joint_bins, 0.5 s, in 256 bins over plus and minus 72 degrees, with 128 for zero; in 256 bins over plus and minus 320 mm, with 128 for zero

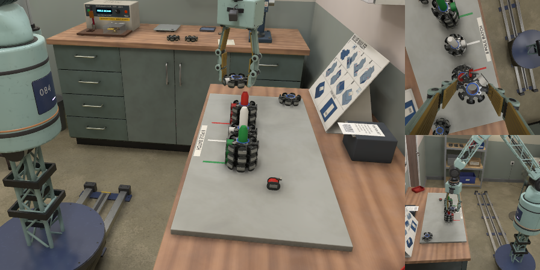R joints -2 43 106 2 32 113, 785 33 1023, 0 2 -100, -92 38 1, 86. Torso joints 262. Base. Camera 806 -1071 1384, -10 88 -46, 99 12 1

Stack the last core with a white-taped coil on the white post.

143 131 120 128 133 144 111 128 128 128 128
